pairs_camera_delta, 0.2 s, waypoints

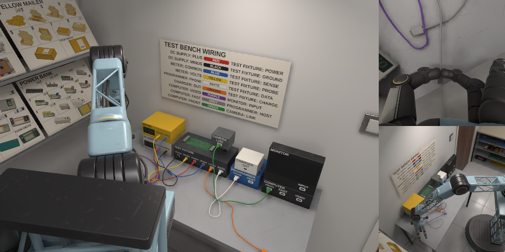R -374 104 1590, -7 86 51, -92 14 -36, 0, tips 0 -13 158, 30 120 162, 0 6 161, -30 126 155. Base. Camera 975, 2 -86 -52

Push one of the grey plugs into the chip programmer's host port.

position x=+9 y=-45 z=-37 rotation rx=+1.9 ry=+4.3 rz=+3.3 thumb thumb_x=+0 thumb_y=+11 thumb_z=-7 index index_x=+0 index_y=+5 index_z=-4 middle middle_x=+0 middle_y=-19 middle_z=-13 ring ring_x=+0 ring_y=+0 ring_z=+0 | base forward=+0 left=+0 turn_left=+0.0
